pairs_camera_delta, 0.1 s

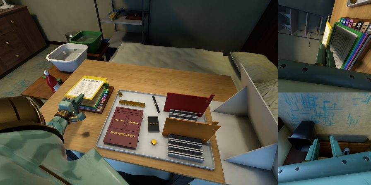R 314 914 375, 38 76 52, 4 -58 81, 30. L -289 21 644, 19 -61 77, -2 78 63, 2. Base. Head 39 46. Camera 1361, 0 -70 -72

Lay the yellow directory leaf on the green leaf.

L: position x=+1 y=+0 z=+0 rotation rx=+0.5 ry=-0.4 rz=+0.3 grip=-2 | head pan=-0.1 tilt=+0.1
